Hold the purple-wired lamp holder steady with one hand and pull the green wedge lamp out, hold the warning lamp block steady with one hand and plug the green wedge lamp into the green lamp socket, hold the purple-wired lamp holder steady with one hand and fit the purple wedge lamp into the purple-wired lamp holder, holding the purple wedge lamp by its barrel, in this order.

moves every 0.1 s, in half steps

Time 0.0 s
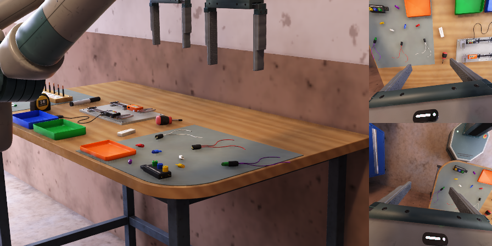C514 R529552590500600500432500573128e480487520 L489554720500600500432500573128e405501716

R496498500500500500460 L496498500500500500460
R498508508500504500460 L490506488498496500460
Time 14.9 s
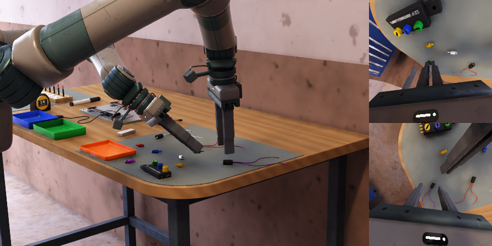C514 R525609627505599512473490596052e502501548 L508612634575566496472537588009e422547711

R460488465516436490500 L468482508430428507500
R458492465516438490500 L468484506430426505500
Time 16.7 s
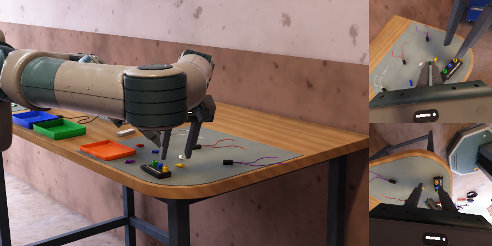C514 R492609612479587545406494467052e489549498 L486608632567574512495521402009e423568706

R456516491512454492500 L476502486458446495500e514450488
R464518494508468494500 L478500488470462496500e512458484
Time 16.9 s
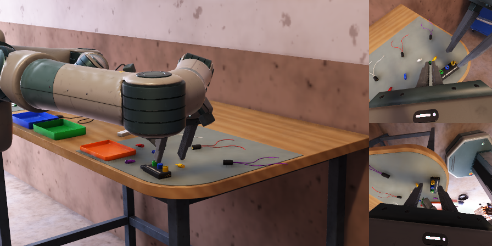C514 R489610611474585546411498454052e488552497 L485608631566574514511508401009e424564705

R472518496 L480500488480476498500e508470490
L484500492490488498500e506480490
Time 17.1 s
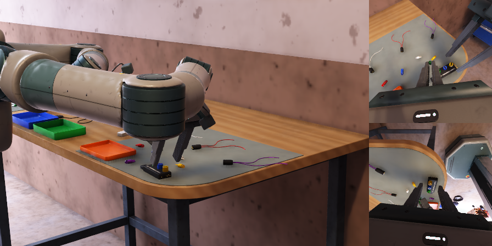C514 R486612611472585545415500448052e488552497 L483608630565574514519502402009e425561704

R488506498
L494498498498498500500
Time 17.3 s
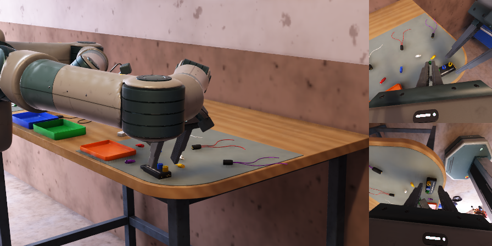C514 R486613611472585545415500447052e488553497 L482608629565574514522500402009e425560703

hold
R498498500
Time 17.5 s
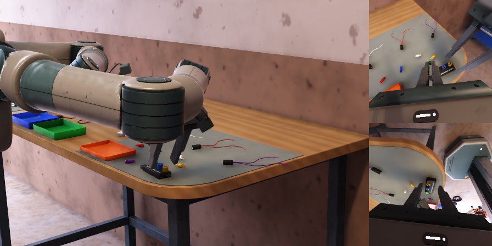C514 R485613610472585545415500447052e488553497 L482608629565575514522499402009e425560703

hold
R498500500500500500492
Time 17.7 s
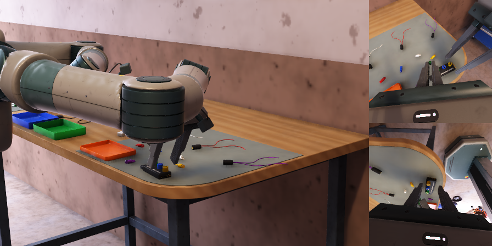C514 R485613610472585545415500447052e488553497 L482608629565575514522499402009e425560703

R498506500
R498514500
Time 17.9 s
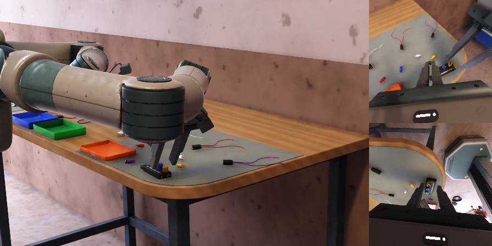C514 R485614610472585545415500447044e488553497 L482608629565575514522499402009e425560703

R498524500
R498530500
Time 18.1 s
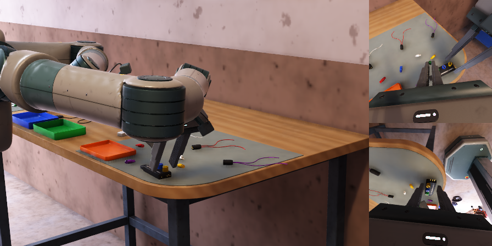C514 R485616611472585545415500447044e488553497 L482608629565575514522499402009e425560703

R498530500
R498522500
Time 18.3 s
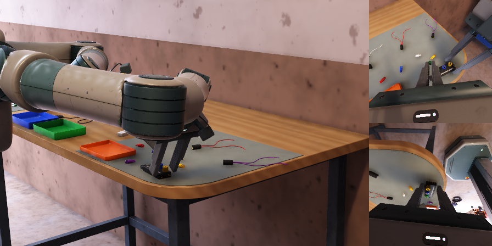C514 R486618611472585545415500447044e488552498 L482608629565575514522499402009e425560703

R498512500
hold
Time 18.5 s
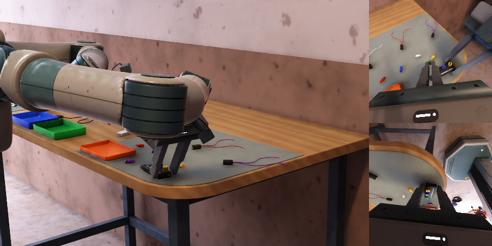C514 R486619611472585545415500447044e488552498 L482608629565575514522499402009e425560703

hold
hold
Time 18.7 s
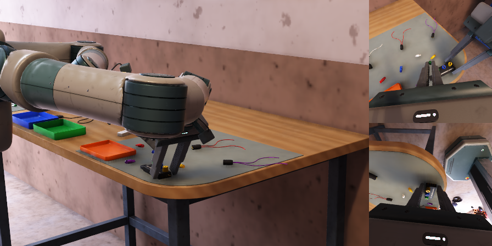C514 R486620611472585545415500447044e488552498 L482608629565575514522499402009e425560703

R498498500502500500460
R498498500502500500460
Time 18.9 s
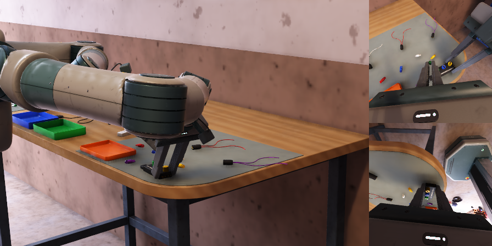C514 R486620611472585545415500447035e488552498 L482608629565575514522499402009e425560703

R498498500500500500465
hold
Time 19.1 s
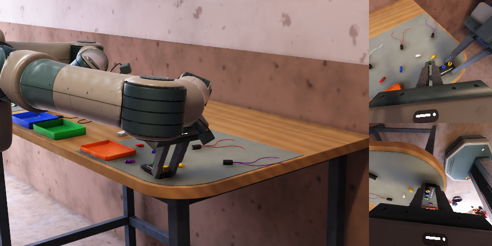C514 R486620611472584545415500447035e488553497 L482608629565575514522499402009e425560703

hold
R496496502500504500500
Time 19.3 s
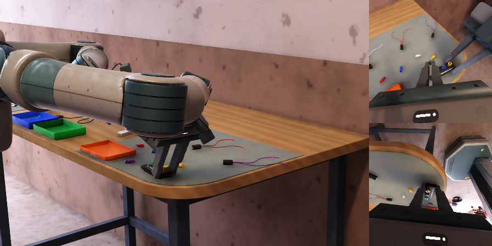C514 R486620611472585545415500447035e488552498 L482608629565575514522499402009e425560703

R496494506502510500500
R496494510502518500500 L498498500
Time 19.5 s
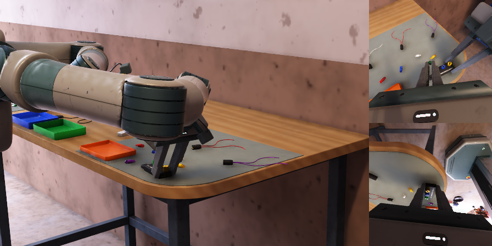C514 R486619611473584546414500449035e488553497 L482608629565575514522499402009e425560703

R494494514500524500500
R494496516500530500500 L498500500
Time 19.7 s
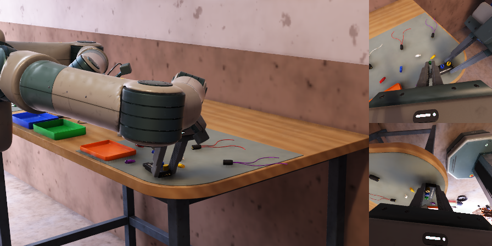C514 R485619612476584548410500455035e487555497 L482608629565575514522499402009e425560703

R492496518500532500500 L498502500
R494498518500532500500 L498504500
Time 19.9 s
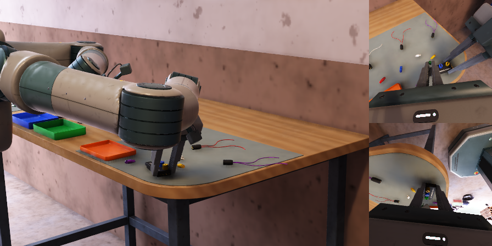C514 R485619614480585550407500464035e487556496 L482608629565575514522499402009e425560703

R494498516500528500500 L498504500
R494500514500522500500 L496504500
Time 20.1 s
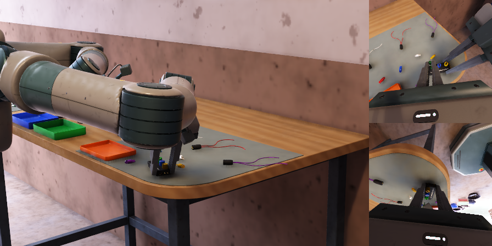C514 R485619615484585551404500471035e487556497 L482609629565575514522499402009e425560703

R494502510500516500500
hold
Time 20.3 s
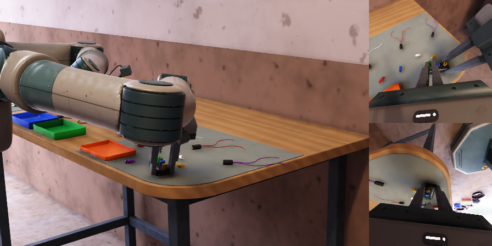C514 R484619616486585551403500475035e487555497 L482609629565575514522499402009e425560703

hold
hold
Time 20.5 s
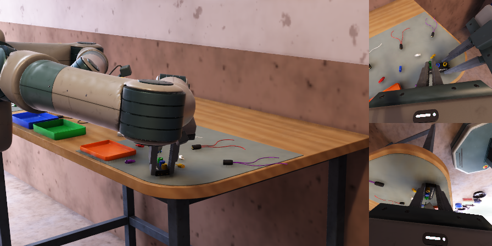C514 R484620616487585552403500476035e487554497 L482609629565575514522499402009e425561703

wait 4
R498498502
hold
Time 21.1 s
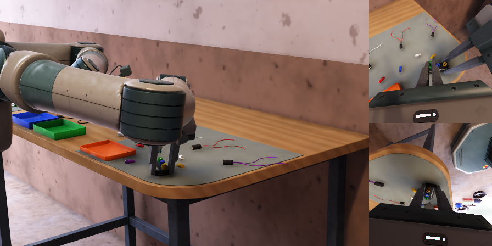C514 R484620616487585552403500476035e487554497 L482609629565575514522499402009e425561703

hold
hold
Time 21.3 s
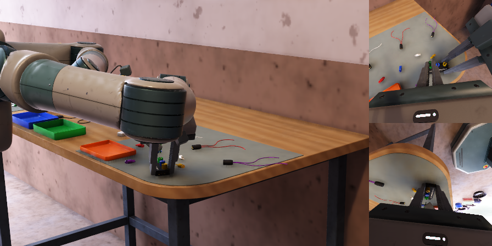C514 R484620616487585552403499476035e488553497 L482609629565575514522499402009e425561703

L498502500500500502500
L498506502500500506500
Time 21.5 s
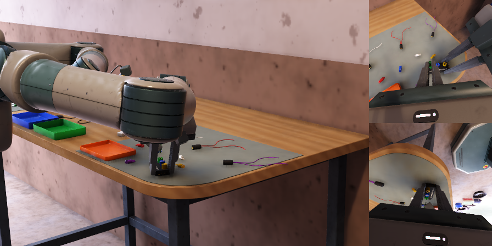C514 R484620616487585552403500476035e488553497 L482610629565575514522500402009e425561703

L498510502498502512500
L498512502498502514500
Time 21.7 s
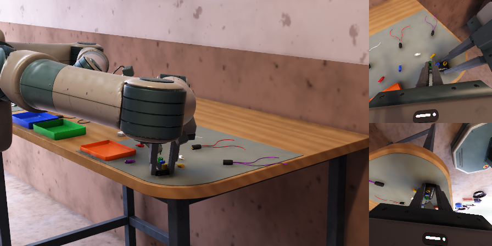C514 R484620616487585552403500476035e488553497 L482611629562577514521500402009e425561703

L498512502498502512500
L498510502
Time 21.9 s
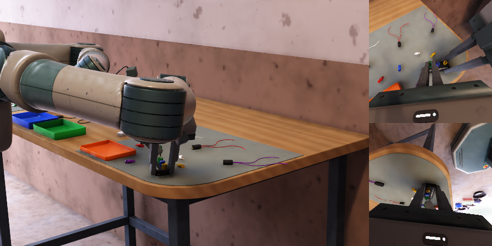C514 R484620616487585552403499476035e488553497 L482612630559579513521500402009e425561704

hold
hold
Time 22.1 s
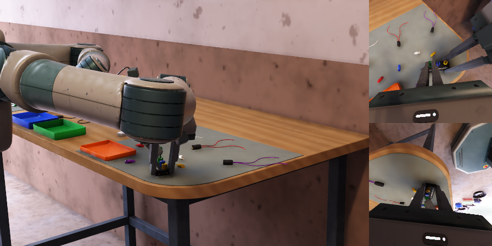C514 R484620616487585552403499476035e488554497 L482612630559580513521500402009e425562704

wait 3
L498500498
L498502498
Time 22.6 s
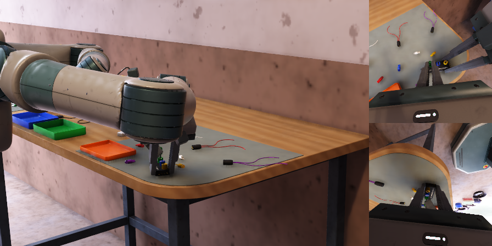C514 R484620616487585552403500476035e488554497 L482612630559580513521500402009e425562704

L498504498
L496508500
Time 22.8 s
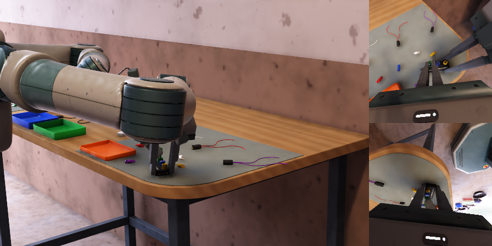C514 R484620616487585552403499476035e488553497 L482613629559580513521500402009e425562704

L496510500
L496514500
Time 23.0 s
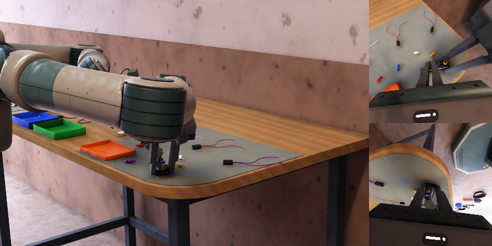C514 R484620616487585552403500476035e488553497 L482613630559580513521500402009e425562704

L496518500
L496520500
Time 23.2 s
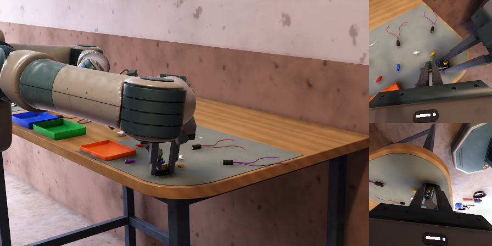C514 R484620616487585552403500476035e488553497 L482614629560579513521500402009e425563704

L496520500
L496520500
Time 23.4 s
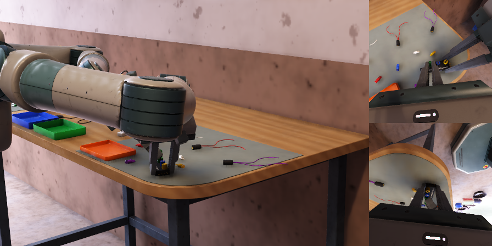C514 R484620616487585552403499476035e488553497 L482615629560579513521500402009e425563704

L496518500
hold
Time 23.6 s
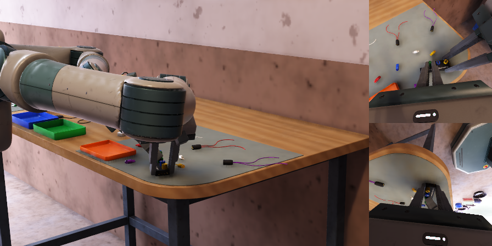C514 R484620616487585552403499476035e488553497 L482615629560579513521500402009e425564704

hold
L496508500
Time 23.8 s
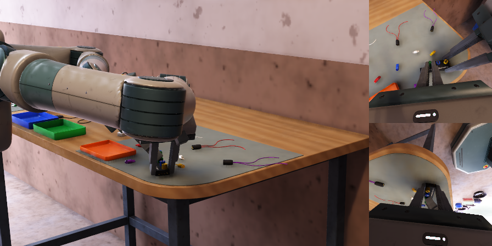C514 R484620616487585552403499476035e488553497 L482615629561579513521500402009e425564704

L496502500
L498498500
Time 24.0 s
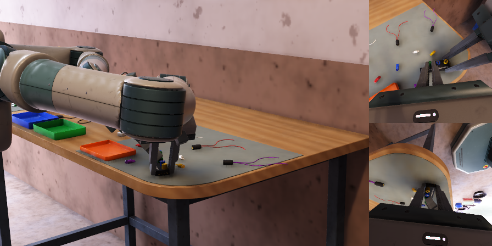C514 R484620616487585552403499476035e488554497 L482615629560579513521500402009e425564704

L498496500
hold
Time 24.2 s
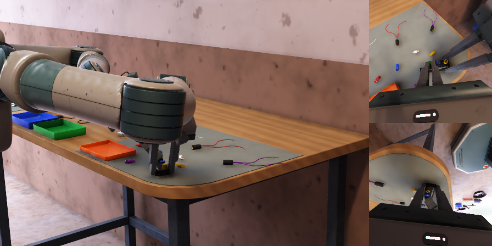C514 R484620616487585552403499476035e488554497 L482615629559580513521500402009e425563704

hold
R496498500500500498500
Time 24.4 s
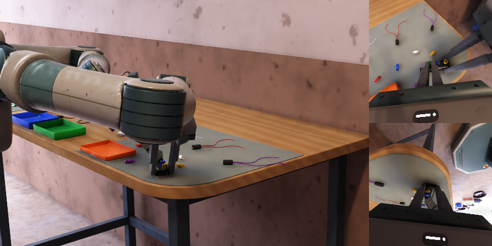C514 R484620616487585552403499476035e487554497 L482615629559580513521500402009e425563704

hold
hold
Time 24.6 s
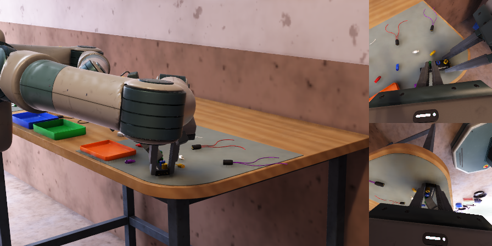C514 R484620616487585552403500477035e487554497 L482615629559580513521500402009e425563704

hold
R498500500500500500511 L498496500500500500511
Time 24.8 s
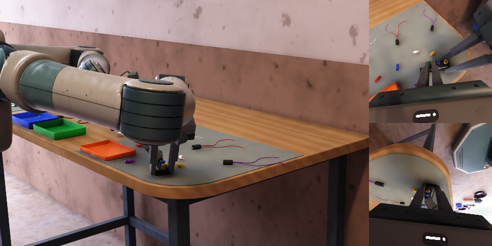C514 R484619616487585552403500477035e487554497 L482615629559580513521500402009e425563704

hold
hold
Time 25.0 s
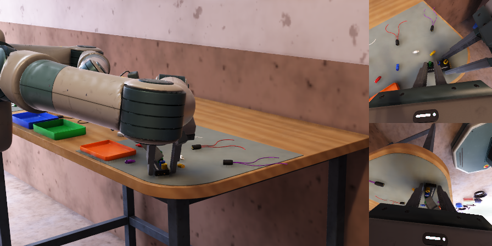C514 R484620616487585552403500477046e487554497 L482615629559580513521500402020e425563704

hold
R498494500 L496498500
R498484498 L490490500
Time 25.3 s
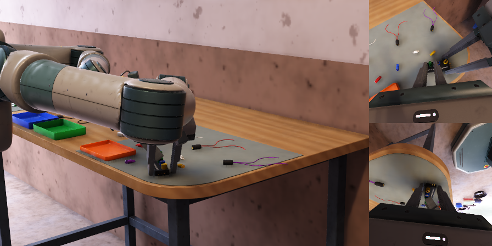C514 R484620616487585552403500477046e487554497 L482615629559580513521500402020e425563704

R500468496500502500500 L482480498502504500500
R510454496496518504500 L474472500516520500500
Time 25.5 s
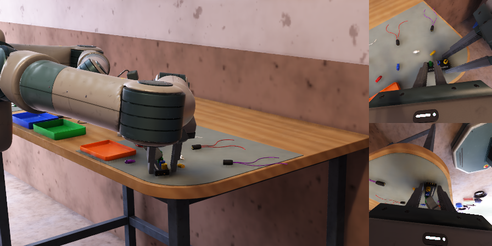C514 R485618616487585552403500477046e487555497 L482614629559580513521500402020e425563704

R522446496490536508500 L468472500532540500500
R536450502486552512500 L468476504550558503500
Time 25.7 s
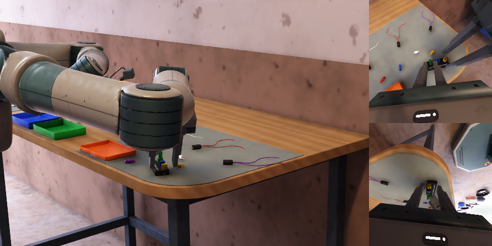C514 R486614616490585551401498484046e487555497 L479611629560579513513507401020e425559704

R546462509482562514500e532390534 L470482508562570505500
R554476515482568516500e537376555 L472488510568576507500
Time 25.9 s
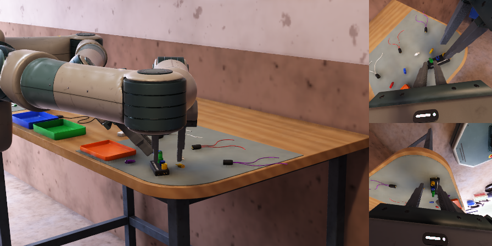C514 R489611616494587549400494500046e489548499 L477610630562578514495522403020e426552704

R558486517482570516500e537370565 L474492514572578507500
R558492519482572516500e537376577 L474494514574578509500
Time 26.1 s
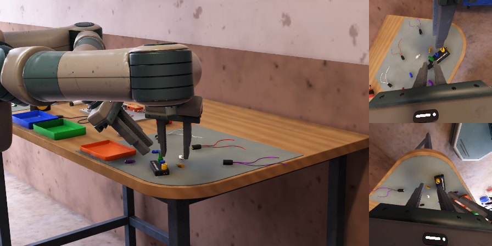C514 R494610617499590544403490520046e492537504 L475609630563576516474540412020e426545703

R558494521482572516500e535384584 L474496514574576509500
R560494521482572516500 L472496514576574511500
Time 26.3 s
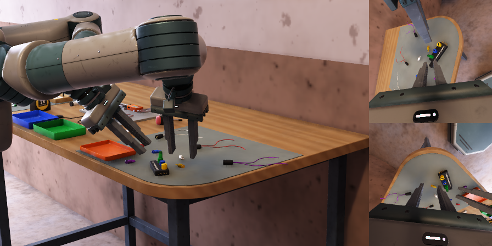C514 R499609619504592539409487539046e495527510 L473609632565574518456556429020e426537701

R560496523482572516500 L472498516576574511500e497404460
R558496523482572516500 L474500516578572513500
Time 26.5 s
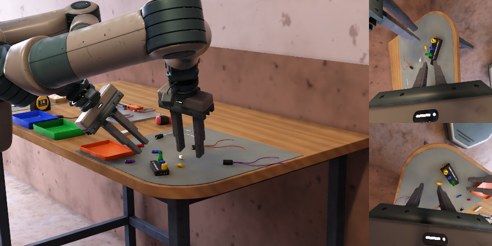C514 R504609620506594533419486557046e497519517 L471609633567572519442567453020e426530698

R558498525482572516500 L474502516578572513500
R558500525482572516500 L474502516580570515500e501446458
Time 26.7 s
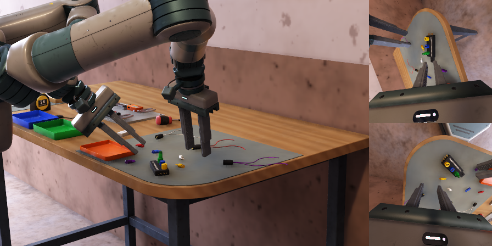C514 R509609622508596527432485572046e499513525 L470609634569570521433572480020e426522694

R558502525482572516500 L474504516580570515500e502478474
R556502527482570516500 L474504518582568515500e506504486
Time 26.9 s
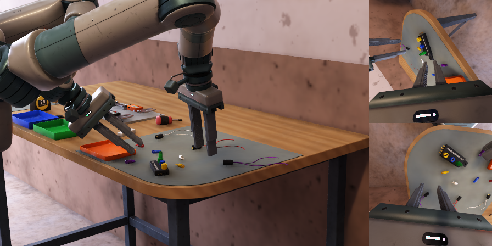C514 R514609624508598520449487585046e501508534 L468610635570568523429570509020e426519691

R556504527482570516500 L476506516582566515500e508510484
R554506527482570516500 L476508516582564517500e510518482
